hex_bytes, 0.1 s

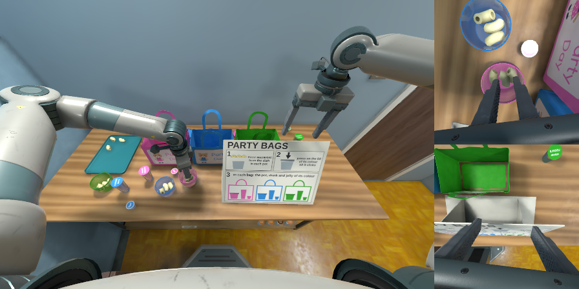R 295 360 371, 0 100 0, 99 0 -15, 96. L -141 594 343, 0 100 -1, -36 1 93, 26. Base. Head 0 49. Camera 657, 0 75 66, 100 0 0

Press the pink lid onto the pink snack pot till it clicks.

8E775C81780380283D2BA8068016E4800800800CB9800800800800800
